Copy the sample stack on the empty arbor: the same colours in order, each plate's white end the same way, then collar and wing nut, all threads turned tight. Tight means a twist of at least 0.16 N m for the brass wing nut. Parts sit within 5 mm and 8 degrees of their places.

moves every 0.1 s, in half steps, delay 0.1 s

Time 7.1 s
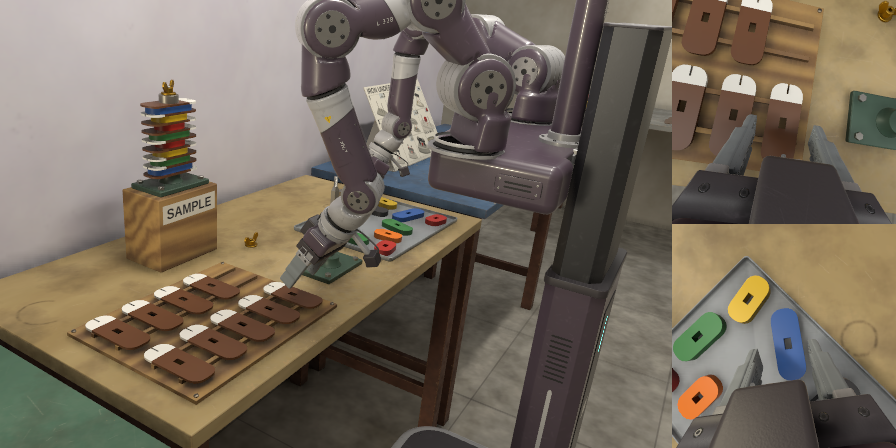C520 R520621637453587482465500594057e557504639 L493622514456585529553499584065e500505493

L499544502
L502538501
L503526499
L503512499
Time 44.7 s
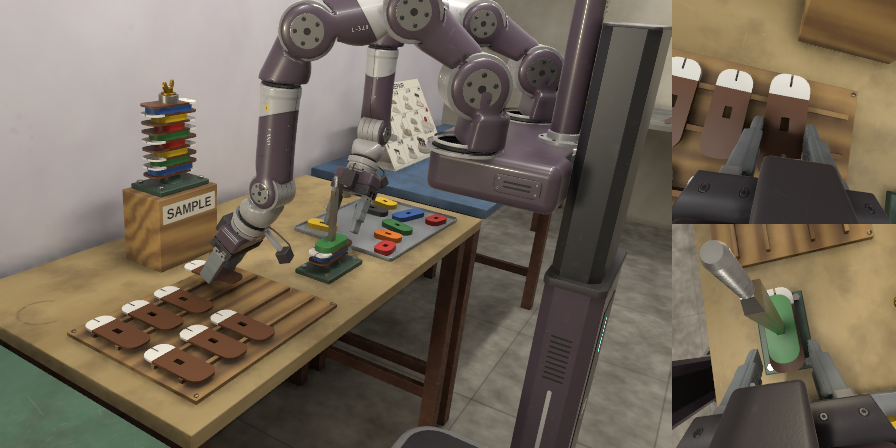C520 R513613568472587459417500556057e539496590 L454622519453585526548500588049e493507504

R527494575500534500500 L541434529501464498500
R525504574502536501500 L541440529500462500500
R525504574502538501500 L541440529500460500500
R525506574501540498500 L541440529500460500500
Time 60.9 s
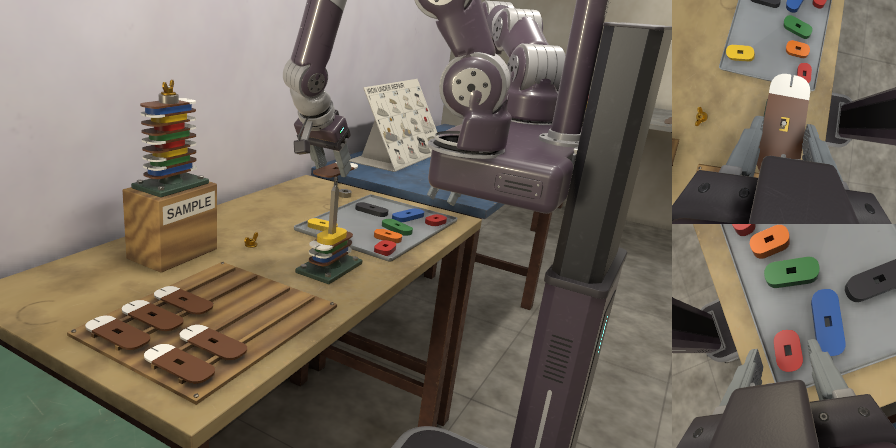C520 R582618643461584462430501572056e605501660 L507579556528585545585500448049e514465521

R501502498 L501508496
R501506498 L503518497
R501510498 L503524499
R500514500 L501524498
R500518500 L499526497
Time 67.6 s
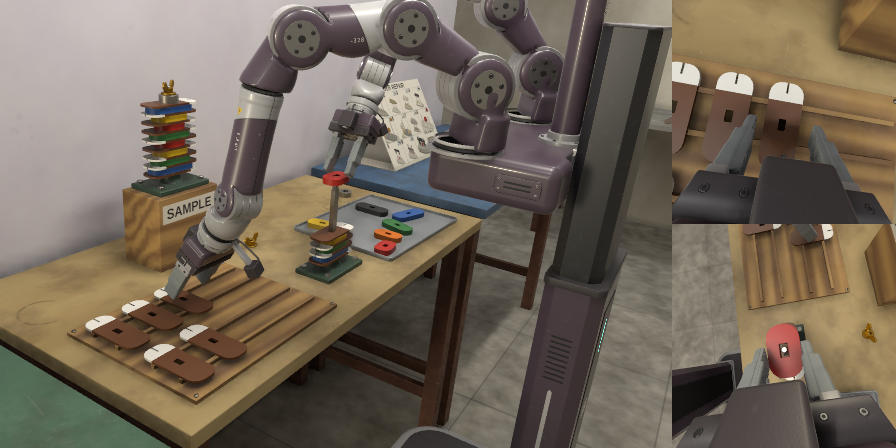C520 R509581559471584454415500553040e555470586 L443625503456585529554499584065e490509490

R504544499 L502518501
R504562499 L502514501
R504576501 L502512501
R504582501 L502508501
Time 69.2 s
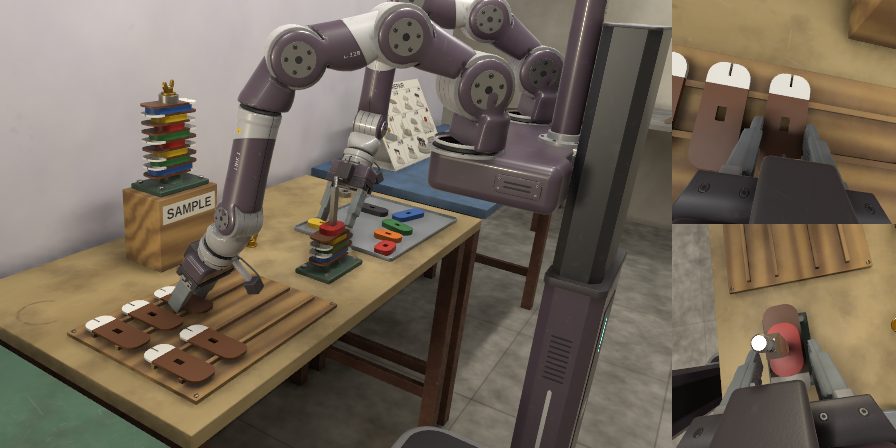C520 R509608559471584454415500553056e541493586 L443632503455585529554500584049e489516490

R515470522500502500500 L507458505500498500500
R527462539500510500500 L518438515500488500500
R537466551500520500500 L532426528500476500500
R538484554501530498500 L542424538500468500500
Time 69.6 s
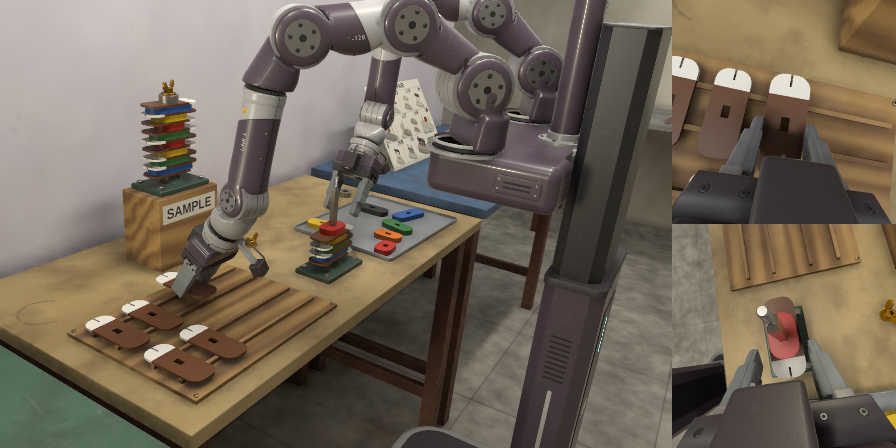C520 R512602565469584455418500557056e544488590 L445623504454585526548500588049e491509492

R535502551501536498500 L549432543500464500500
R532512547503540499500e517506517 L551438543501462498500e521464537
R533512545503540499500 L551438541501462498500
R533512545503540499500 L551436543498460499500
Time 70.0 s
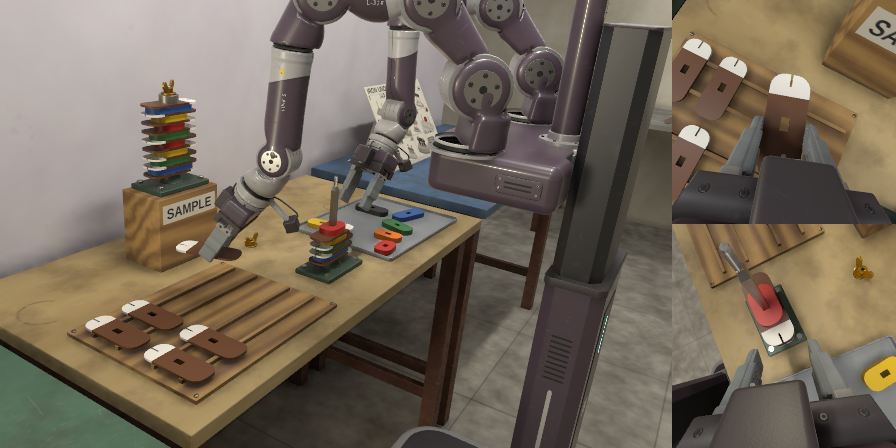C520 R520603576459584465436500577056e548485595 L454609513448585513524499597049e498493504

R534512548502540501500 L552436544498460499500
R536512549500540500500 L552436544500462500500
R534510548501540498500e502508511 L552436544501462498500e567444557
R534512548503540499500e504514518 L552438544501462498500e563446556
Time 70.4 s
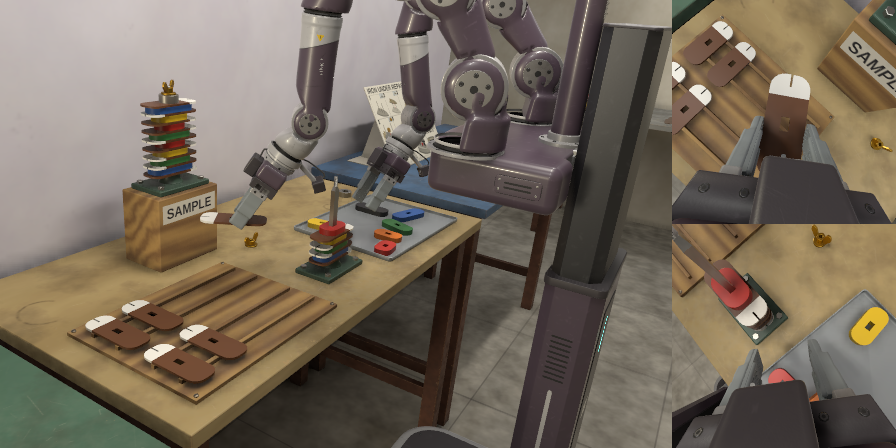C520 R526605586451585478460501592056e550488599 L465595522447585498496500600049e508480518

R536512549503540499500e507518517 L552440544500460500500e535468533
R536512549501540498500 L554444545500460500500
R536514549501540498500 L558452546501460498500
R537514547503540499500 L561462549501462498500
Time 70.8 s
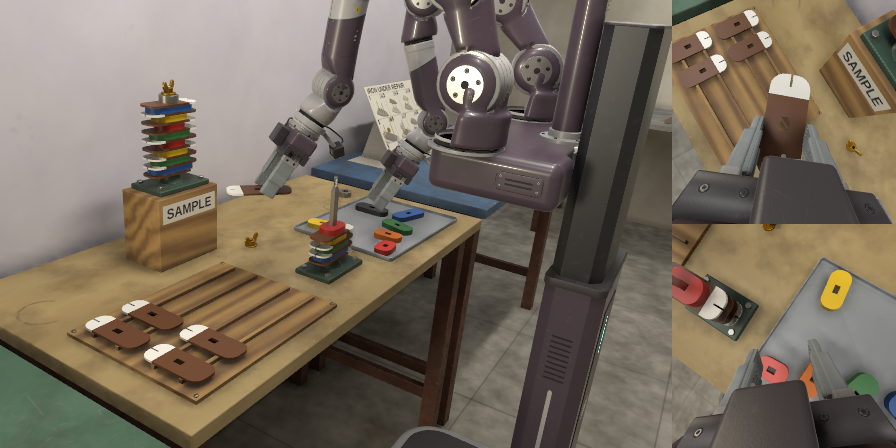C520 R533608596448585493488501599056e552491603 L475583531450585483467500595049e520468529

R537512547503540499500 L562470552500462500500
R537510547501540498500 L566478553500460500500
R536510549501540498500 L568484554501460498500
R536512549501540498500 L571494557501460498500
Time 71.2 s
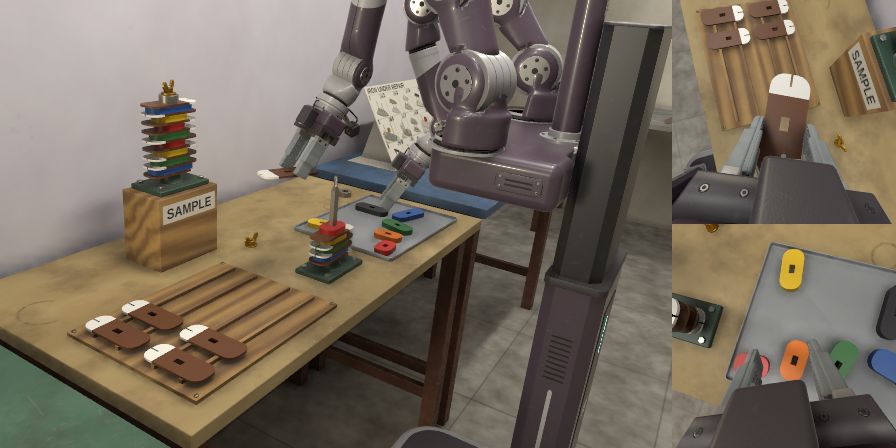C520 R541611606449586508516501599056e553495608 L488577542456584470442499582049e529463540

R537512547502540501500 L573502558501462498500
R537512547502540501500 L572508559501462498500
R538512547501540498500 L569512556501464498500
R537512547501540498500 L556510545501470498500
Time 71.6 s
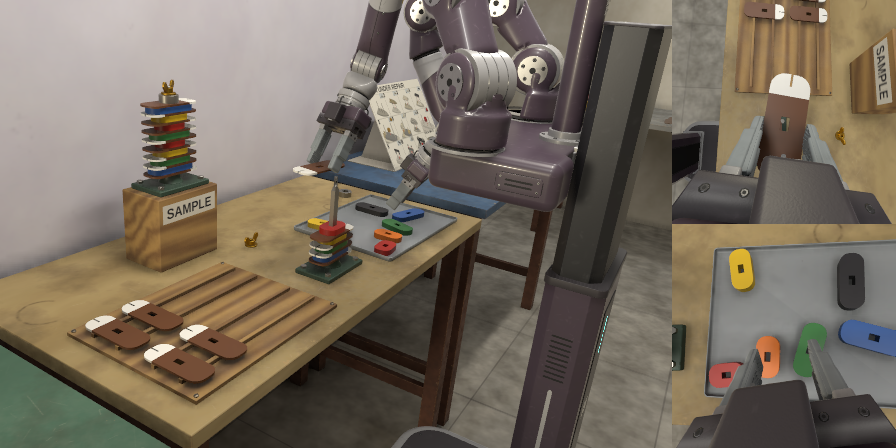C520 R548614617454586522544500590056e554499613 L503577554466584459422499563049e536465551

R539512546501540498500 L540508531501480498500
R538510543501540498500 L522504516501490498500
R537510540501538498500 L507502505501496498500
R527508531500530500500
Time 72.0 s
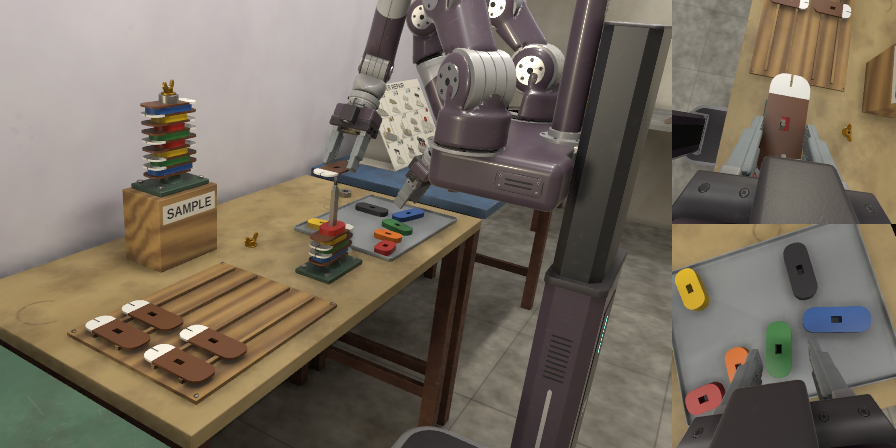C520 R556616627463587533567500574056e557502619 L510579560472585455415500553049e539468557

R520506522500520500500
R511502510501510498500
hold
hold
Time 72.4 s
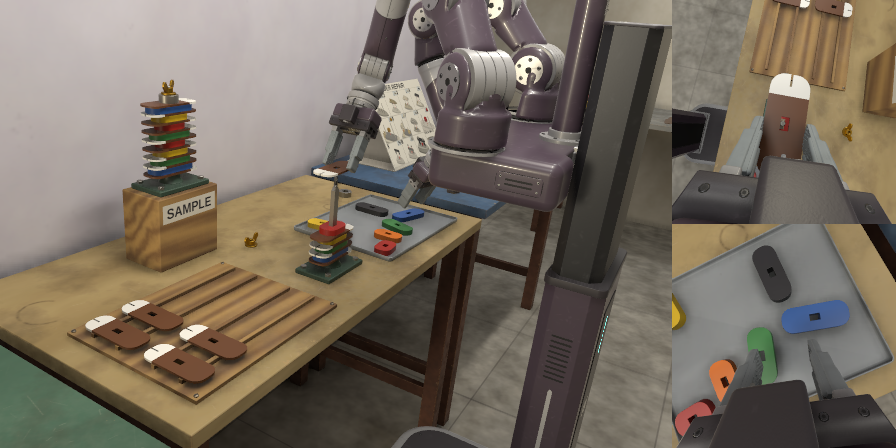C520 R559617631468587537576500565056e559503622 L509579560472585455415501553049e539468557

L501498496
hold
hold
R499498497
hold
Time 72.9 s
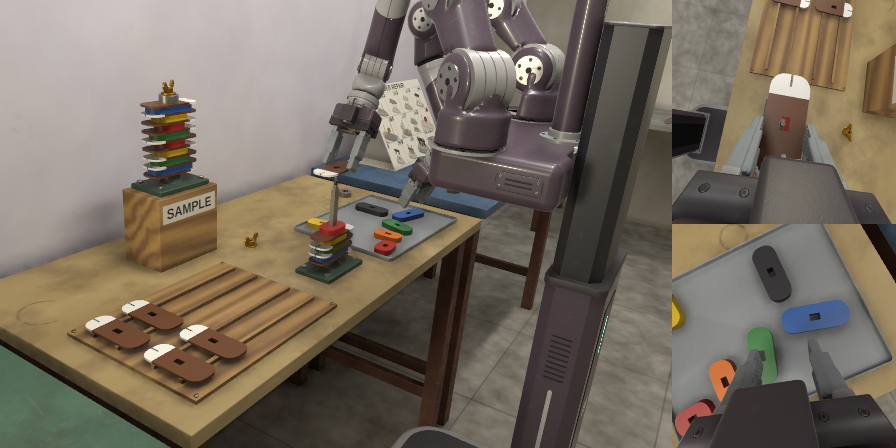C520 R559617631468587538576500565056e558503622 L510579560472585455415500553049e539468557

hold
hold
L503508499
L503520497
L501524496
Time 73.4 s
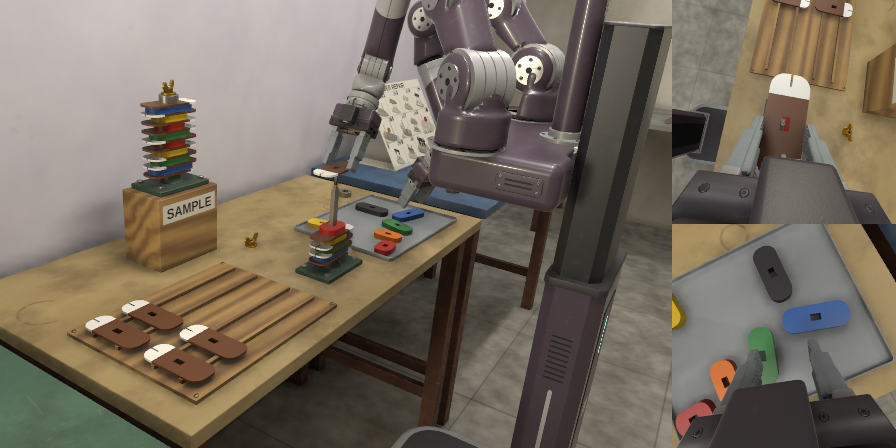C520 R559617631468587538576500565056e558503621 L510579560472585455415501553049e539469557

L501524496
L501522498
L501522498
L501530498
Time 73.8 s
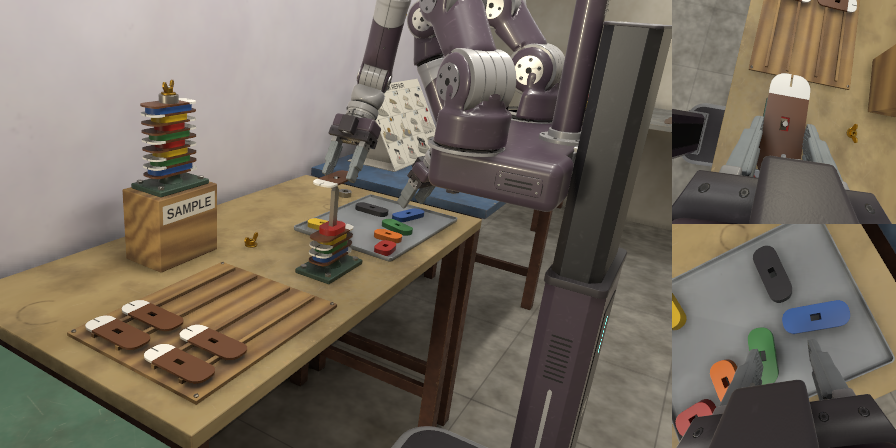C520 R559617631468587538576500565056e558503621 L510585559472585455415501553049e538472560

L501538498
L501552498
L501564498
L501572498
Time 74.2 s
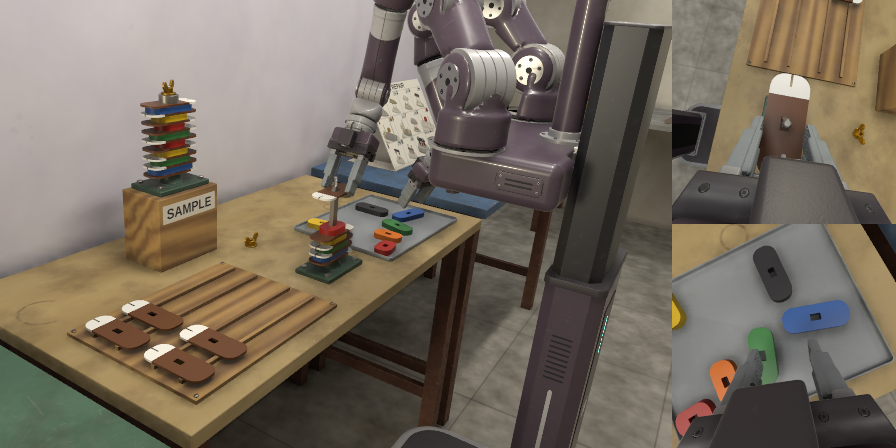C520 R559617631468587538576500565056e558503621 L510593559473585454415501553049e536479564

L503574499
L503558499
L503536499502500501516
L501516498
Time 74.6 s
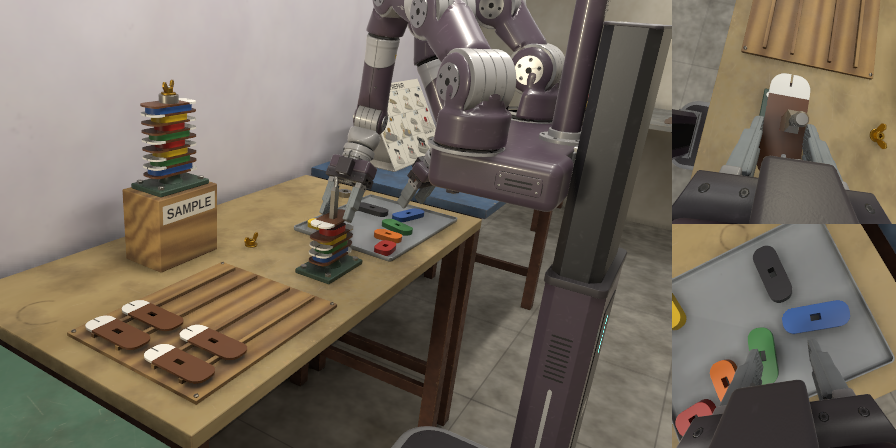C520 R559617631468587538576500565056e558503621 L510608559473585454415501553049e533492570

hold
hold
L502496501
L507484509
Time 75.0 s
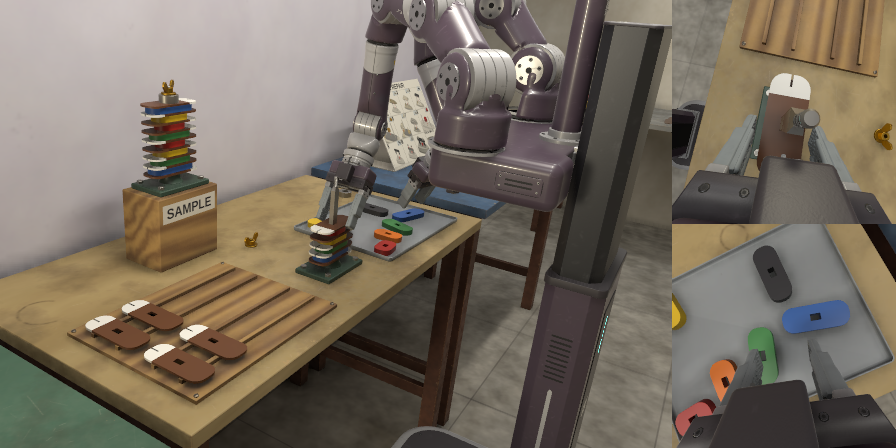C520 R559617631468587538576500565056e558503621 L510610559472585455415500552065e533494571

R499500496 L513466517
R492504480 L515438522500504500500
R482508466 L514416520500510500500
R477512458 L499410497500520500500
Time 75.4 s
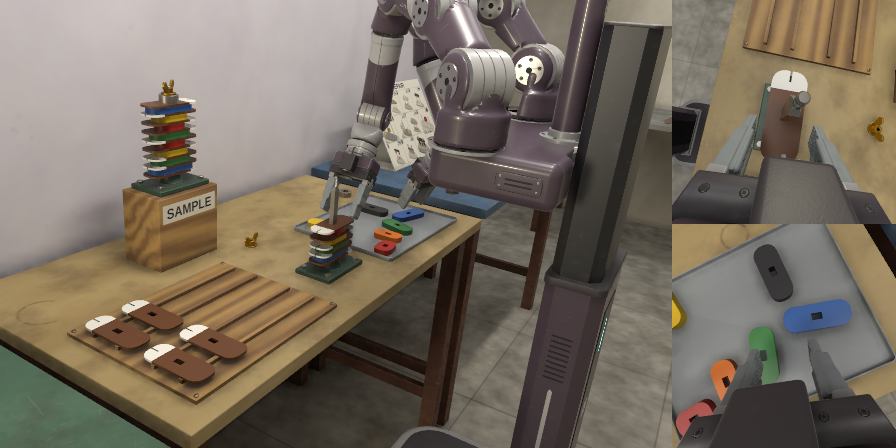C520 R558618629468587538576500565056e557503619 L512603563472585455416500554065e536488570

R476512460 L482420468500530500500
R487506472 L466446439500536500500
R496500488 L459472424497538501500
L455490416497538501500
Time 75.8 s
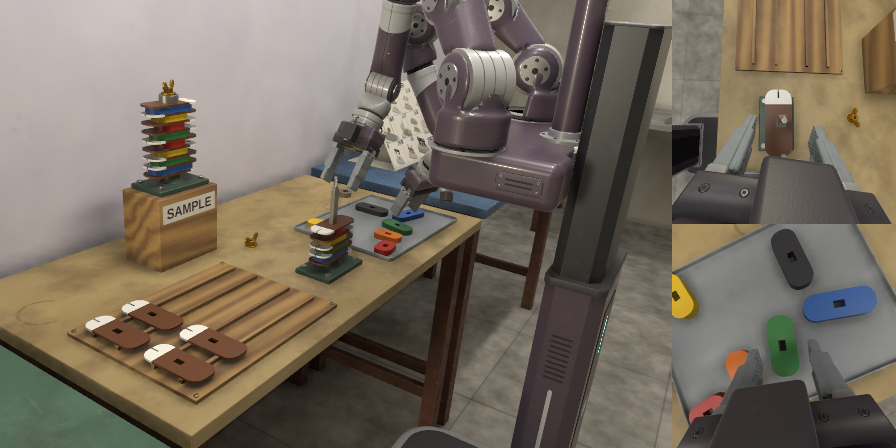C520 R554620622468587538576500565056e550506608 L509587558464585463428499569065e539472560

L455496412497538501500
L457500411500538500500
L457504411500538500500
L455508410499538502500
